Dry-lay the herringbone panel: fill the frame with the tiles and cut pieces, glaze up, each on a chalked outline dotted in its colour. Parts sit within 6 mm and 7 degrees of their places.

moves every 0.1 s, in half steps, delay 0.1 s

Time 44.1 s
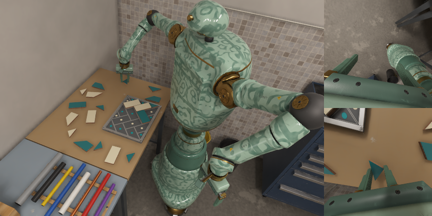C545 R456739551500600499402500482033e496636588 L560705345500600500461499592110e599588343

R576502404500428500500
R576502404501428499500
R576502404501428499500e481548479
R573500404499430499500e478552474
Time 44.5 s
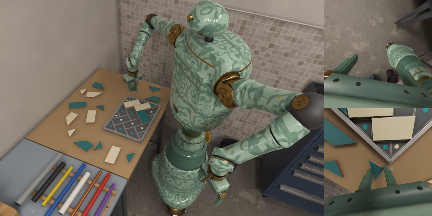C545 R471739531500600500423500436033e495641586 L560705345500600500461499592110e599588343

R566500411499434499500e478556471
R561502425500444500500e481556468
R544512445500460500500e487550471
R530520463499474499500
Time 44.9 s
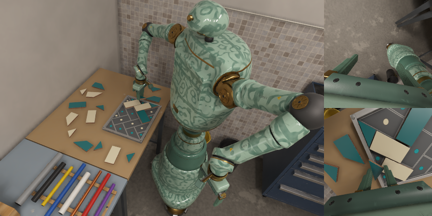C545 R485739513500600499459499409033e490652580 L560704345500600501461499592110e599588343

R515516481499486499500
hold
hold
hold
hold
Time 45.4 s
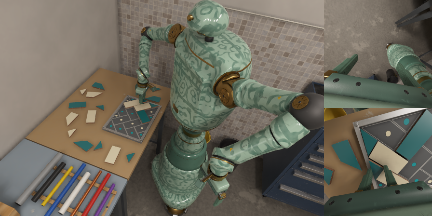C545 R487742510501600499467499406033e489658577 L560705345500600501461499592110e599588343

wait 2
R501500501497500500500
R501500501493500502500
R501500501487502504500
R500500503486502506500
R500498503487500504500
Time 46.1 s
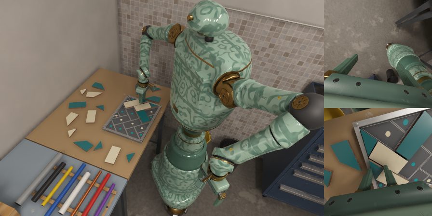C545 R487742510499600494466494406033e491656579 L560705345500600501461499592110e599588343

R501498501492500503500
hold
R500502500
R501510501
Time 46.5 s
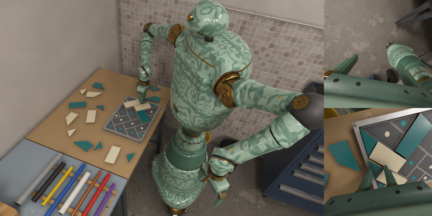C545 R487742510497599488466487407033e492653581 L560705345500600501461499592110e599588343

R501518501
R501516501
R500508500500500500510
R500502500500500500506
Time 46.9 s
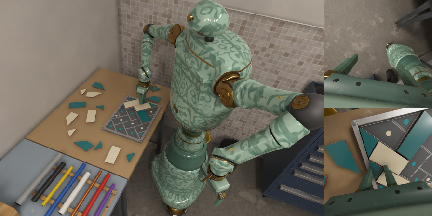C545 R488745510497599488466487407033e492655581 L560705345500600501461499592110e599588343

hold
hold
R500496500
R500484500
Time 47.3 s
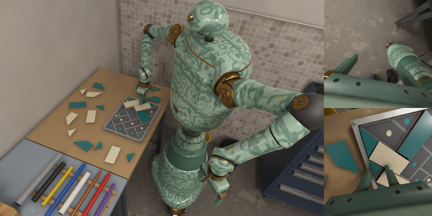C545 R488745510497599488466487407039e492655580 L560705345500600501461499592110e599588343

R500470503500500500520
R507466515
R515472534503498500500
R524484553504496499500
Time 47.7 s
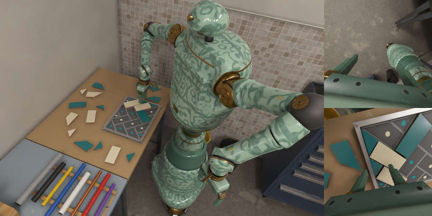C545 R488740511497599488466487407059e493651582 L560705345500600501461499592110e599588343

R531494569506496497500
R534498580508496497500
R537500586508494497500
R538500587507494498500
